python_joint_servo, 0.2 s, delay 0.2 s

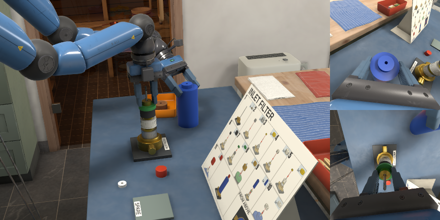R joints -38 38 61 0 -98 115, 527 139 170, 0 0 -100, 97 23 0, 37. L joints 24 30 51 53 -74 92, 666 291 132, 49 -62 -61, -79 -62 0, 72. Torso joints 845. Base. Camera 527 -1035 695, 4 90 -43, 100 -7 -5
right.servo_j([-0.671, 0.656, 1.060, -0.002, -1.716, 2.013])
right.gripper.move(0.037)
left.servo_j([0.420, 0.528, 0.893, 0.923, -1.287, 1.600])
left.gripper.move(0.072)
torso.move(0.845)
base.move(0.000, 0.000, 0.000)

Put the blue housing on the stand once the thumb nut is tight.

right.servo_j([-0.670, 0.653, 1.062, -0.002, -1.715, 1.231])
left.servo_j([0.420, 0.528, 0.891, 0.923, -1.285, 1.598])
left.gripper.move(0.067)
